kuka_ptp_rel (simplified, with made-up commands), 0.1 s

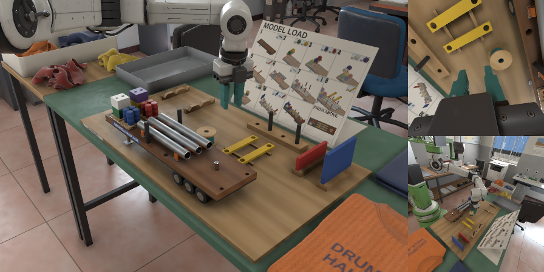R joints -25 79 91 84 -76 -90 65, 824 -167 147, 3 6 -100, -82 57 1, 30. Torso joints 445. Base. Camera -16 -607 606, 73 46 -51, 52 -85 -2

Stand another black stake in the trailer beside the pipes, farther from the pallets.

PTP_REL {A1 3.81, A2 0.15, A3 -0.29, A4 -5.58, A5 1.29, A6 0.02, A7 -0.69}
